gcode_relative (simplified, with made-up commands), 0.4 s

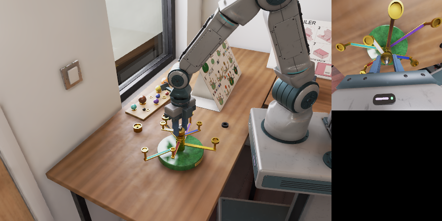R 436 70 123, 0 1 -100, -61 -79 -1, 33. Base. Camera 338 831 758, 16 -80 -58, -98 -17 -3

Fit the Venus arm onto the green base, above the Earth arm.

G91 G1 X0.0 Y-0.8 Z-6.6 A0.0 B0.0 C0.0 S0.2
